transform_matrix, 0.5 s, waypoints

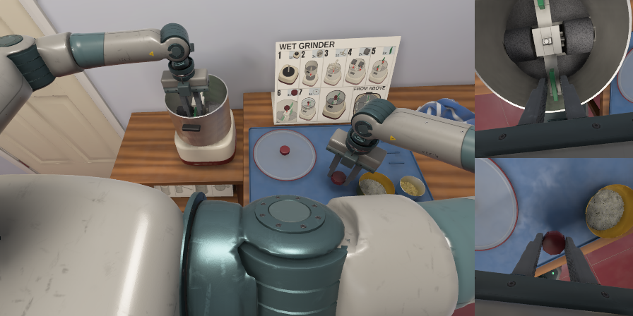R 391 -473 94, 1 0 -100, -60 -80 0, 41. L 600 -24 162, -1 0 -100, 2 -100 0, 26. Base. Camera 26 -210 767, 55 6 -83, 1 -100 -6
right matrix: 0.799 -0.602 0.005 0.391 -0.602 -0.799 0.002 -0.473 0.003 -0.005 -1.000 0.094; gripper: 0.041
left matrix: 1.000 0.019 -0.007 0.600 0.019 -1.000 0.003 -0.024 -0.006 -0.003 -1.000 0.162; gripper: 0.026
base: 0.000 0.000 0.000

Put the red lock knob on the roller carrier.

right matrix: 0.947 -0.320 -0.006 0.474 -0.320 -0.947 -0.003 -0.341 -0.005 0.004 -1.000 0.154; gripper: 0.001
left matrix: 1.000 0.004 -0.002 0.601 0.004 -1.000 -0.002 -0.022 -0.002 0.002 -1.000 0.186
base: 0.000 -0.001 0.000
